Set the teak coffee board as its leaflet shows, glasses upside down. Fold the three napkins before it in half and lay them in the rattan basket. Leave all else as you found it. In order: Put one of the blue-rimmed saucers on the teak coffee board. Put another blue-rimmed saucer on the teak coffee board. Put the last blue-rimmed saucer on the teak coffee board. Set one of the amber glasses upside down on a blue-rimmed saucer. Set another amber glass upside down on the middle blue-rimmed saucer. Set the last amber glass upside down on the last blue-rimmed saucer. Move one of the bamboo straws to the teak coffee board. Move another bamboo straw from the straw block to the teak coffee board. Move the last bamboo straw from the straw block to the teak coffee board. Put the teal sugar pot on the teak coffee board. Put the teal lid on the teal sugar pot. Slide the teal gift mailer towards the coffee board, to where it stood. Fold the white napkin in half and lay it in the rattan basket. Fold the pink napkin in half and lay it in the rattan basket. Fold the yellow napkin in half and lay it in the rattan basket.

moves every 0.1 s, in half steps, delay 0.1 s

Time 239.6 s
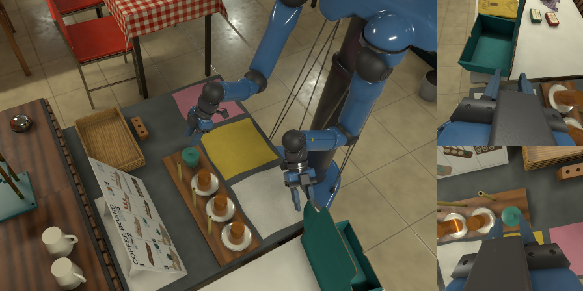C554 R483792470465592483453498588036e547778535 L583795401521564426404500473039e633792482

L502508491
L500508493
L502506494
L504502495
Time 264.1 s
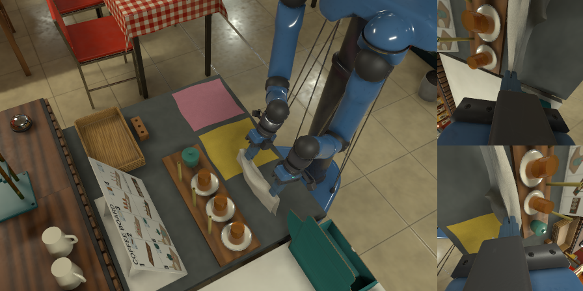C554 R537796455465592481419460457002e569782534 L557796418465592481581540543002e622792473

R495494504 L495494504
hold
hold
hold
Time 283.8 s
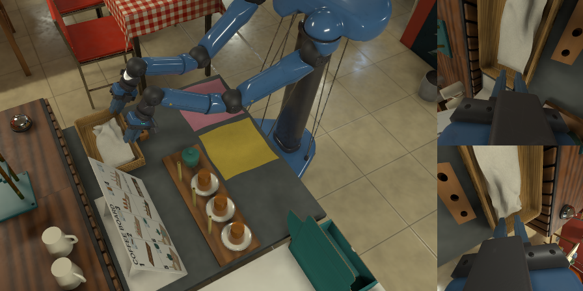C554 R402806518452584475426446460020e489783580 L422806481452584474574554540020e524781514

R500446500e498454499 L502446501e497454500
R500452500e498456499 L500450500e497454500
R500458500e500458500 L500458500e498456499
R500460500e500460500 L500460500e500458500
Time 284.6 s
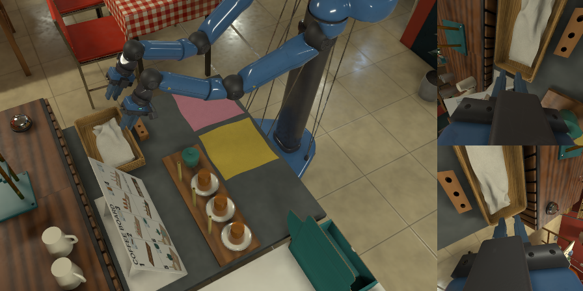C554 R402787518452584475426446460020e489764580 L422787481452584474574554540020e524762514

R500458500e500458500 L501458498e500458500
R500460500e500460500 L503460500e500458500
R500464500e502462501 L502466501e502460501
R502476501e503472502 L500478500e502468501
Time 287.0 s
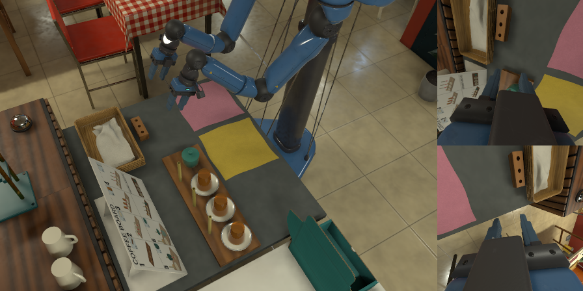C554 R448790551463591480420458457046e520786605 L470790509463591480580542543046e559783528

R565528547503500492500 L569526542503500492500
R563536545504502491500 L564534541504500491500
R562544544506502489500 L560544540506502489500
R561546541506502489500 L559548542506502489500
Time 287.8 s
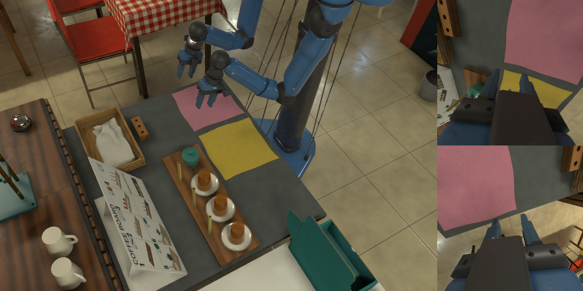C554 R477809572476596488414473456046e544792624 L499809528477596487586526544046e583791533

R547556531509500482500 L545556529510500483500
R534550521508500483500 L533550520509500482500
R523540512508500486500 L522540511508500486500
R511522506 L511522506
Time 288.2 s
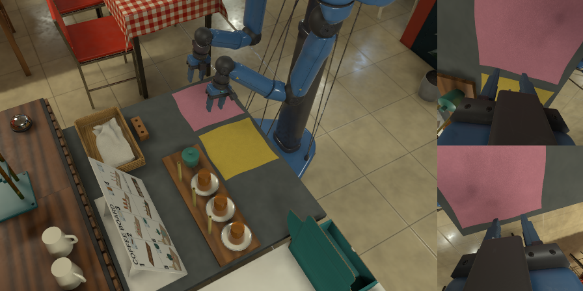C554 R485819576486599493412485455046e549793628 L507819533487599493588514545046e588792532

L504506501501500498500
hold
hold
hold
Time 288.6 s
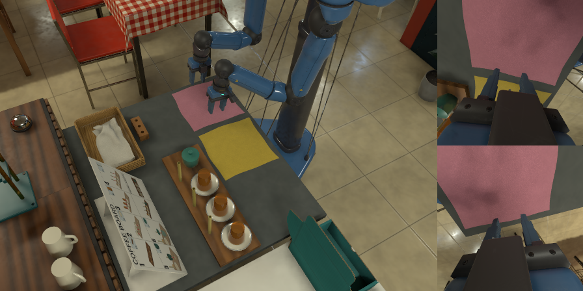C554 R486821577488599495412487455046e549793628 L508821533489599494589512545046e588792532

hold
hold
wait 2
R501500498
hold
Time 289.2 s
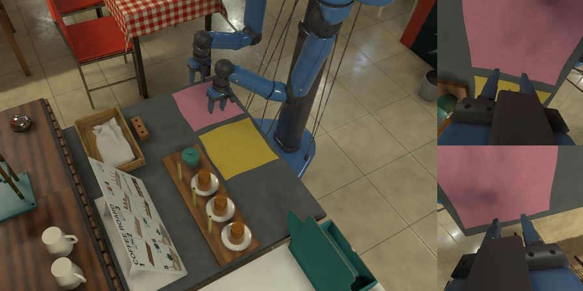C554 R486821577488599495412487455046e549793628 L508821533489599494589512545046e588792532

hold
hold
R499504502501500496500 L502504501501500496500
R500512503503500492500 L500512503503500492500
R502518504504500491500 L502518504504500491500
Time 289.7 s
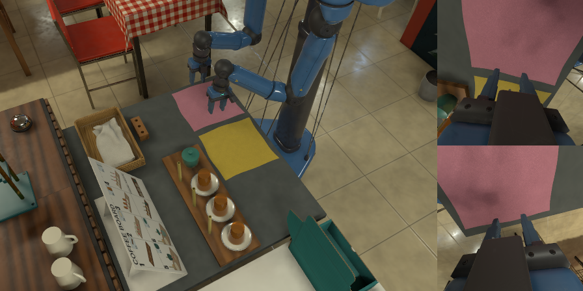C554 R486822577491599495411489455046e548793627 L508822533491599495589510545046e587792532

R502522504506500489500 L505522504506498489500
R502524504506500489500 L505524504506498489500
R502526504506500489500 L502526504504500491500
R503526502 L503526502504500495500
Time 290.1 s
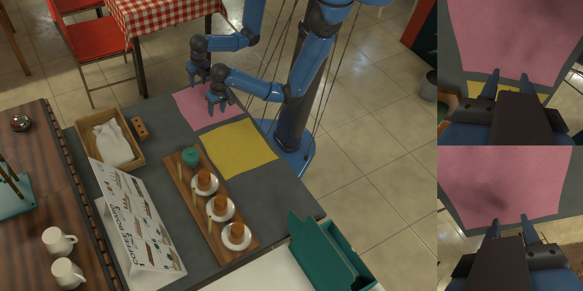C554 R486827578499600499411498454046e546793626 L509827534499600499589501546046e585792532

R502524501 L502524501
R500518500 L502520501500500500500
R500512500 L500514500
R500508500 L500506500
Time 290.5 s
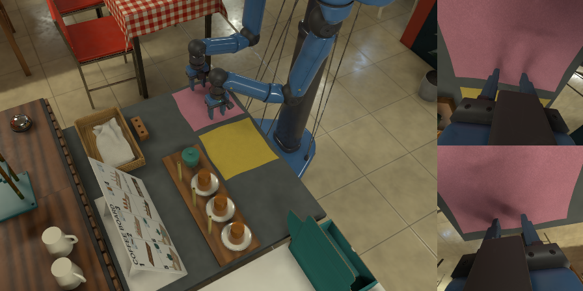C554 R486832578500600500411500454046e547793626 L509832534501600500589500546046e586792532

hold
hold
hold
L500500500
R501502498 L500504500
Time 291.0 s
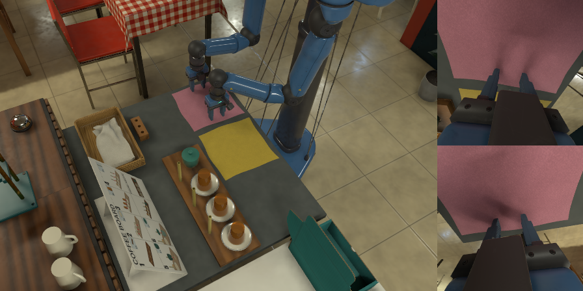C554 R486833578500600500411500454046e547793626 L509832534500600500589500546046e586792532

R500506500 L500506500
R500508500 L500506500
R502506501 L500504500
R502508501 L500506500
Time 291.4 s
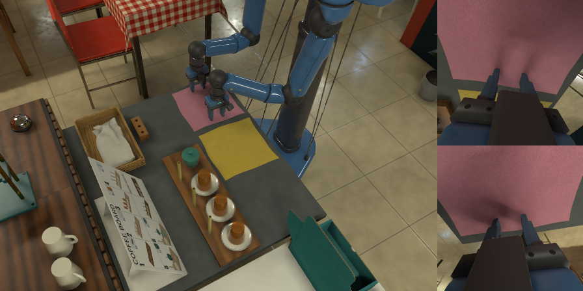C554 R486833578500600500411500454046e547793627 L509833534500600500589500546046e587792532

hold
hold
hold
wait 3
R500506500498500499495 L500504500500500500496
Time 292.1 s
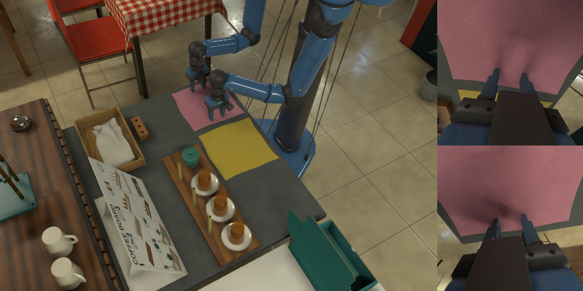C554 R486833578500600500411500454046e547793626 L509833534500600500589500546046e586792532

hold
L500506500501500498496
R502508501
hold
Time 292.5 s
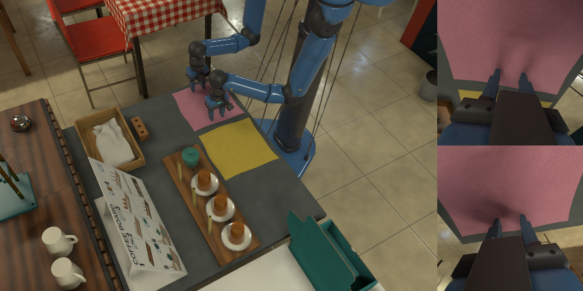C554 R486833578500600500411500454041e547793627 L509833534500600500589500546042e586792532

R500506500501500498500
R500508500501500498496 L502506501500500500495
hold
hold
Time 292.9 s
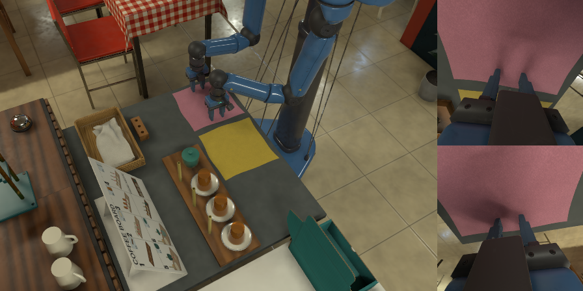C554 R486833578500600500411500454038e547793626 L509833534500600500589500546042e587792532

R502506501
hold
hold
R502508501500500500496 L501506498501500498496
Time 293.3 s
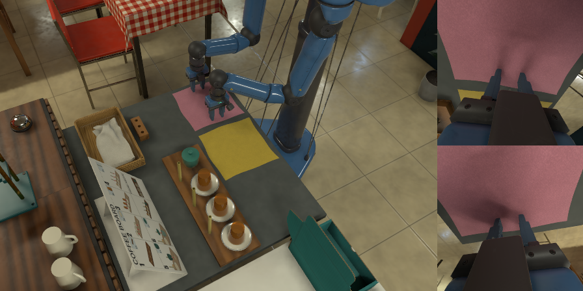C554 R486833578500600500411500454038e547793626 L509833534500600500589500546038e587792532

hold
hold
R500506500
R500506500500500497495 L500506500500500500496
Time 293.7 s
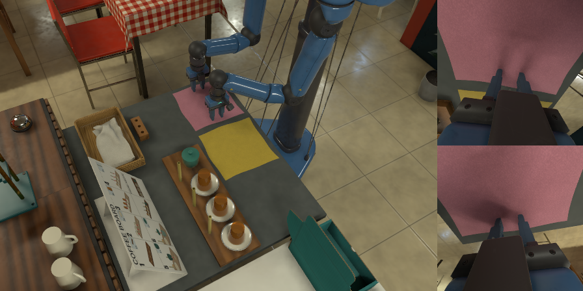C554 R486833578500600500411500454034e547793627 L509833534500600500589500546034e587792532

hold
R500506500500500500500
hold
R500508500500500500496 L500506500501500498495
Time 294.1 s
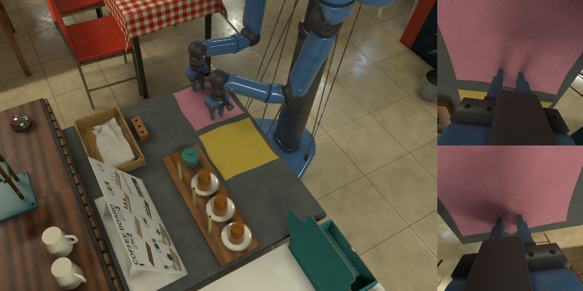C554 R486833578500600500411500454030e547793627 L509833534500600500589500546031e587792532

hold
hold
R500506500
R500506500500500497496 L501506498500500500496
hold
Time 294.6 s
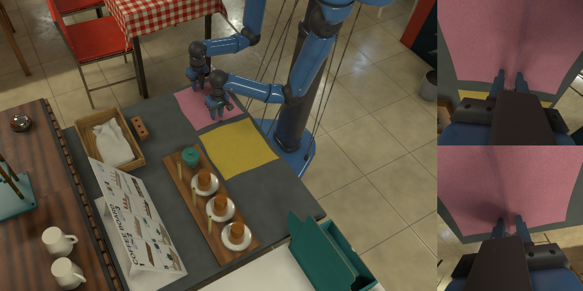C554 R486833578500600500411500454023e547793626 L509833534500600500589500546023e587792532

R500508500500500500500
hold
R500508500500500500496 L500506500501500498496
R500506500
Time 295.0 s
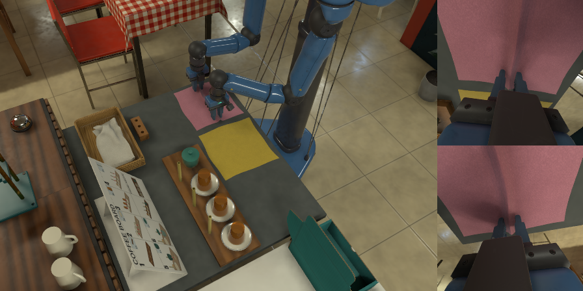C554 R486833578500600500411500454019e547793627 L509833534500600500589500546019e587792532

hold
hold
R500508500501500498495 L501506498500500500496
hold
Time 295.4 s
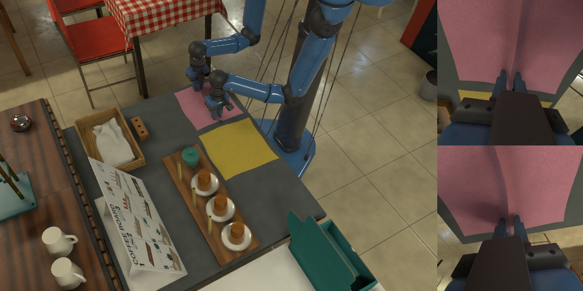C554 R486833578500600501411500454015e547793626 L509833534500600500589500546015e587792532

hold
R500506500498500499500
R500506500498500499496 L500506500501500498496
hold
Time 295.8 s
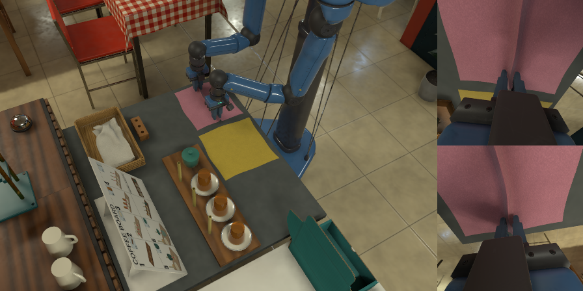C554 R486833578500600500411500454011e547793626 L509833534500600500589500546012e587792532

hold
R502508501
R500508500501500498497 L503506500500500500497
hold
R500506500
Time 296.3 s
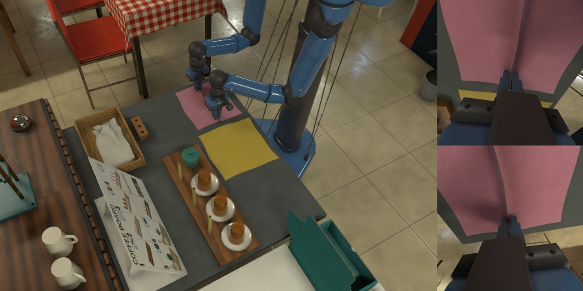C554 R486833578500600500411500454007e547793626 L509833534499600500589501546007e587792532

hold
R502506501500500500497 L500506500500500497497
hold
R500508500498500499505 L500506500500500500505
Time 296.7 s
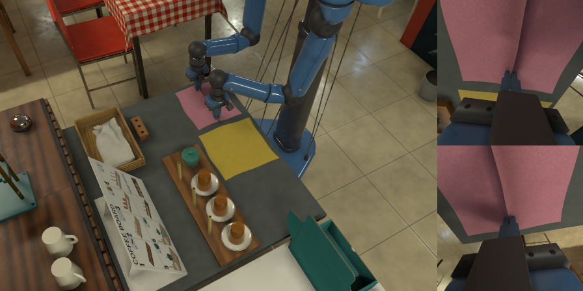C554 R486833578500600500411500454002e547793626 L509833534500600500589500546002e586792532

hold
R502506501501500498495 L500506500501500498495
hold
L500506500500500500500
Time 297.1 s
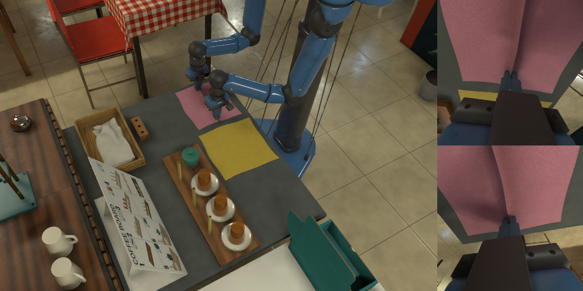C554 R486833578500600500411500454002e547793626 L509833534501600500589500546004e586792532

hold
R500508500
hold
hold
R500506500
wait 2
R500498500 L501498498
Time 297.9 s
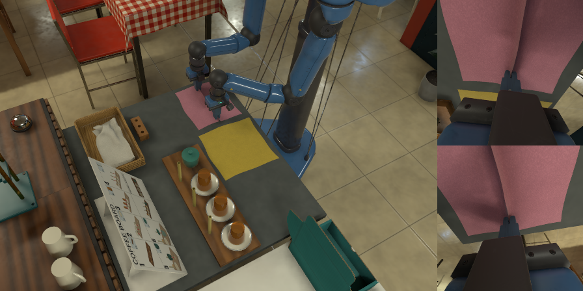C554 R486833578500600500411500454002e547793626 L509833534500600500589500546002e587792532

R500488500499500502500 L500488497500500500500
R497474500496500505500 L498474499499500504500
R497464500495500506500 L498464499497500508500
R500460500494500511500 L500462497496500509500
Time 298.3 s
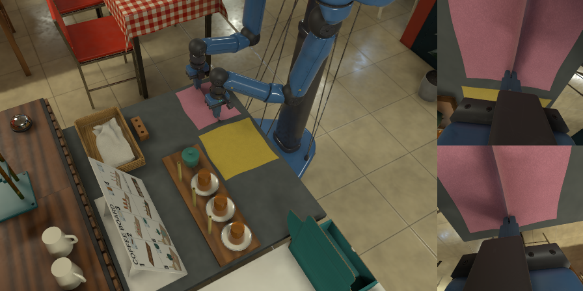C554 R486827578496600497411495454002e547793627 L508827534496600498589504546002e587792532

R498462499495500514500 L498460499493500512500
R496462499494500515500 L497460498492500514500
R494462498492500514500 L495462496492500514500
R495462496492500514500 L495462496492500514500
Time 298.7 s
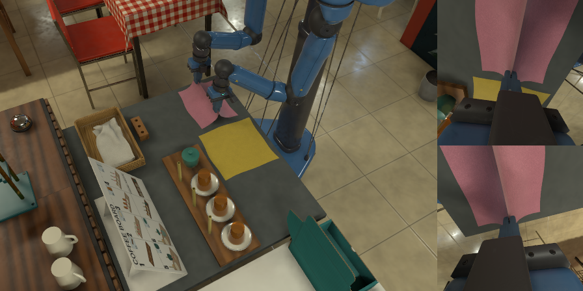C554 R485819577485599492412483455002e550793629 L508819533486599493588516545002e589792532

R494460498494500515500 L495462496492500514500
R494460498494500515500 L495462496492500514500
R494462495492500514500 L494462495492500514500
R492462494493500512500 L492462494493500512500
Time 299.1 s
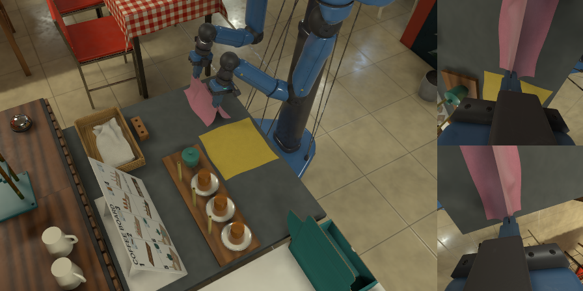C554 R484810576475596486415471456002e551792630 L506810533475596487585528544002e590792533

R489462494493500512500 L490462493493500512500
R488462493493500512500 L489460492493500512500
R490464493496500512500 L489462492493500512500
R492470494496500509500 L490470493494500511500
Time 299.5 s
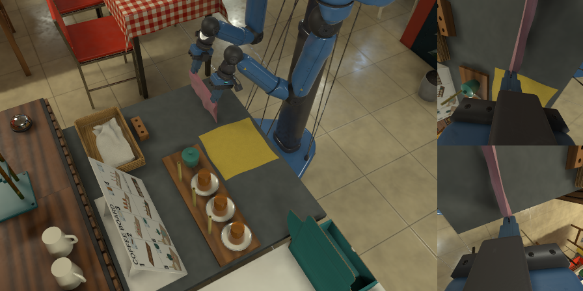C554 R482803575467593483417463457002e550792630 L504802531467593483583537542002e589792533

R494478495497500508500 L494480495497500508500
R497488498 L500490497
R500496500499500502500 L501496498
hold
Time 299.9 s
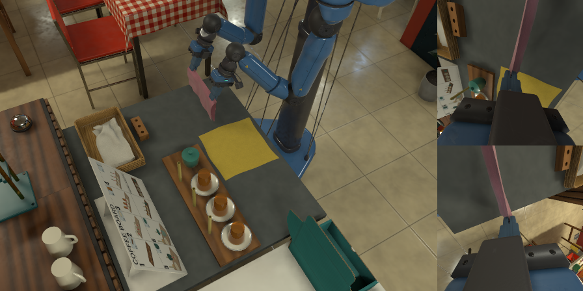C554 R481799574464591481419459458002e550793629 L503799530464592482582540542002e589792533

hold
hold
hold
hold
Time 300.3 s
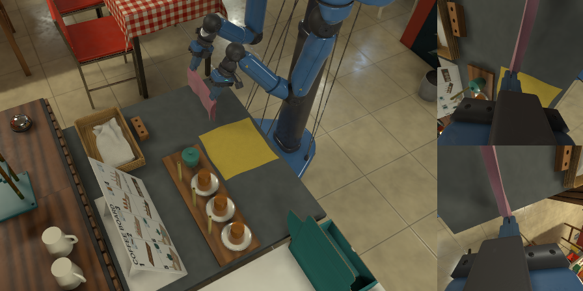C554 R481800574464591481419459458002e550792629 L503800530464592482582540542002e589792533

hold
L500500500
hold
hold
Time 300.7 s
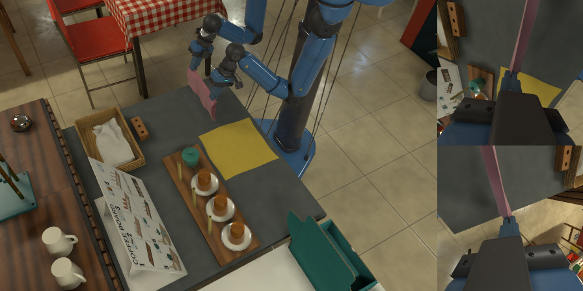C554 R481800574464591481419459458002e550792629 L503800531464592482582540542002e589792533

hold
hold
hold
hold
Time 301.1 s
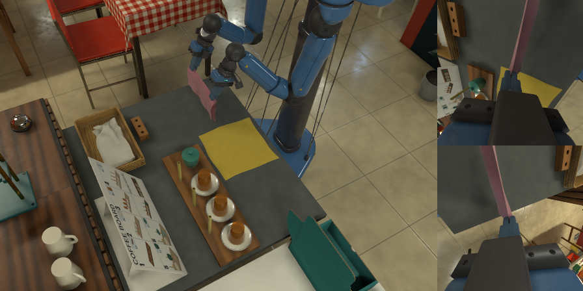C554 R481800574464591481419459458002e550792629 L503800531464592482582540542002e589792533

hold
R486492492500500503500 L489490492498498503500
R473482482498500506500 L474480481495498506500
R461472473496500509500 L459472471493498510500
R448466466493498512500 L448464466493498512500
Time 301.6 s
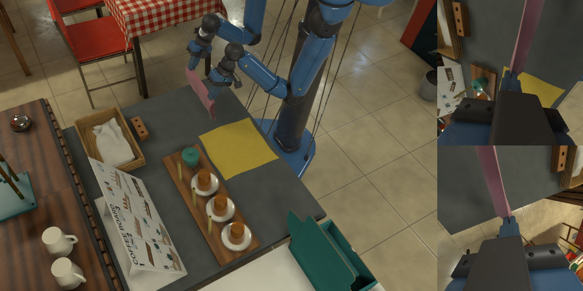C554 R476796571461590479421455459002e545793625 L498796527461589479579545541002e585792533

R442464461495498514500 L445464463492498514500
R442466461495500514500 L445466461492498514500
R442468461494500511500 L443470459493498512500
R440474460494500511500 L440474460494500511500
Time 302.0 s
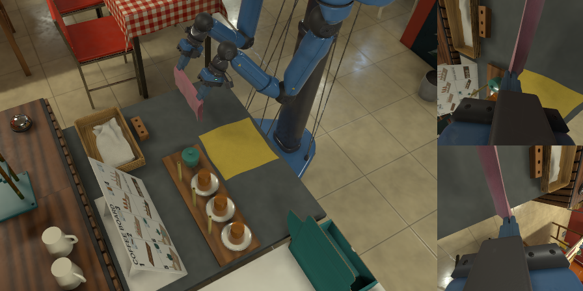C554 R463789562453585475425447460002e536791616 L486788518453584474574554540002e575790532

R440478460494500511500 L440478460494500511500
R440478460494500511500 L440478460494500511500
R440476460494500511500 L440478460494500511500
R440478460494500511500 L440478460494500511500
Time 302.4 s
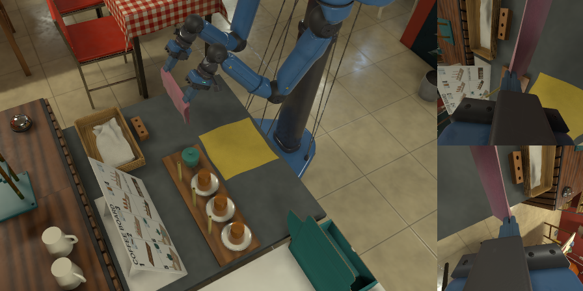C554 R449784553447580472429440462002e527788609 L472784509447579471570561538002e566787530

R440478460494500511500 L440476460494500511500
R440476460494500511500 L440476460496500509500
R439476461494500511500 L440478460496500509500
R439478461494500511500 L440478460494500511500
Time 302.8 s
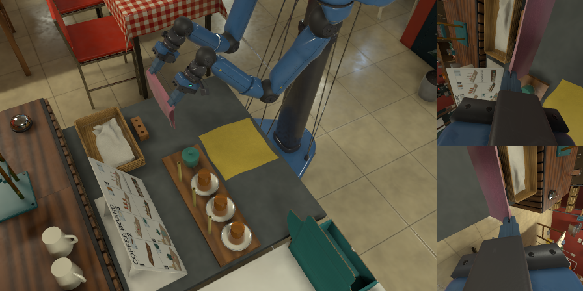C554 R436779544441575469434433465002e518784602 L458779500441575468565567536002e557782527

R439478461494500511500 L439476461494500511500
R439476461494500511500 L439476461494500511500
R438476463494500511500 L441476463494500511500
R438478463496500509500 L441478463494500511500
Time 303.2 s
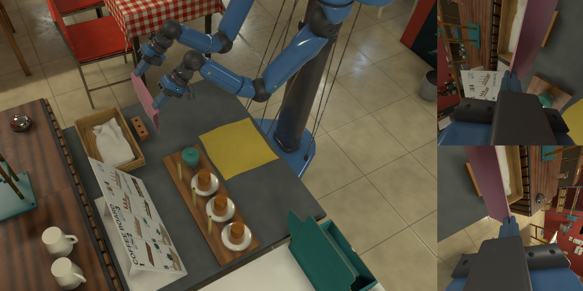C554 R424774536437570466439428467002e510779596 L446774492437569466561572533002e548777523

R439478461494500508500 L439478461494500511500
R441478463493500510500 L441478463494500511500
R439478464494500511500 L441476463496500509500
R441476463494500511500 L441476463496500509500
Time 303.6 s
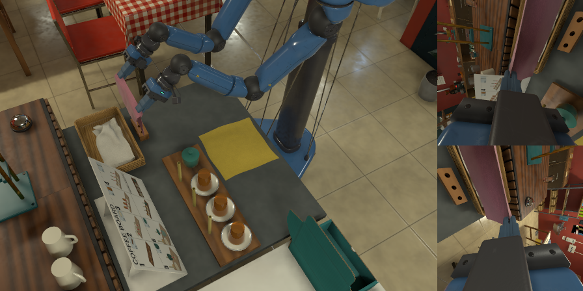C554 R408769526432563463445422470002e502772591 L431769483431562463555578530002e540770519

R439476461494500511500 L439478464493500510500
R438478463494500511500 L439480464493500510500
R437480465494500511500 L438480463494500511500
R437484465494500511500 L437482465496500512500
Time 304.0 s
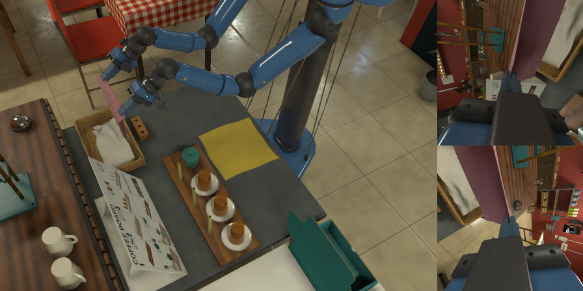C554 R394764518427556461451417473002e495763586 L417764474427556460549583526002e532762515

R435484466494500511500 L437484467494500511500
R437484467494500511500 L437484467494500511500
R437484467494502511500 L435484466494500511500
R437484467494502511500 L437484467494500511500
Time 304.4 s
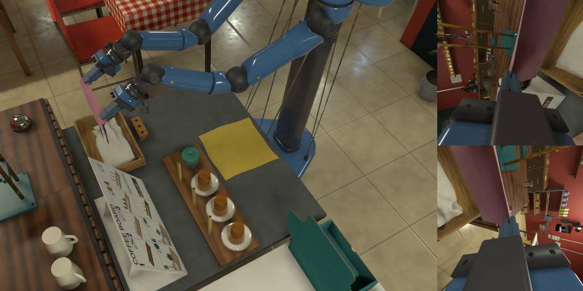C554 R379761510423549459457413477002e487751581 L403761467423548458542588523002e523749512

R451488473494500508500 L449486474496500509500
R466490482495500506500 L466490482498500506500
R483494492 L483494492
L497498500499500502500
